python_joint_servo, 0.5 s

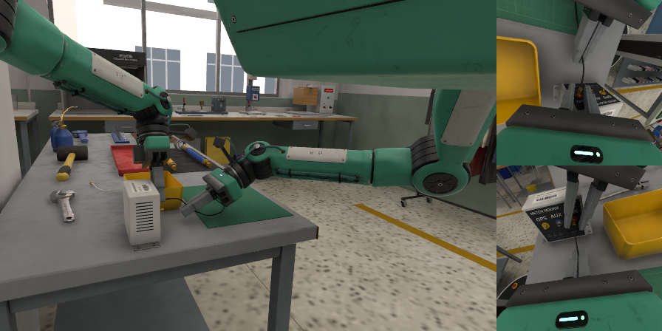R joints 18 28 -40 89 -95 50 -66, 546 -49 26, 17 85 -50, 98 -20 -2, 1. L joints 73 7 -102 63 -82 87 -45, 562 8 61, -41 8 -91, -89 17 42, 18. Torso joints 747. Base. Camera -74 249 296, 78 -58 -23, -59 -81 5
right.servo_j([0.316, 0.480, -0.691, 1.559, -1.653, 0.876, -1.145])
right.gripper.move(0.001)
left.servo_j([1.269, 0.125, -1.778, 1.104, -1.427, 1.518, -0.783])
left.gripper.move(0.018)
torso.move(0.747)
base.move(0.000, 0.000, 0.000)

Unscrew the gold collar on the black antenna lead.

right.servo_j([0.316, 0.480, -0.691, 1.559, -1.652, 0.877, -1.146])
right.gripper.move(0.000)
left.servo_j([1.236, 0.036, -1.766, 0.886, -1.325, 1.674, -0.904])
left.gripper.move(0.000)
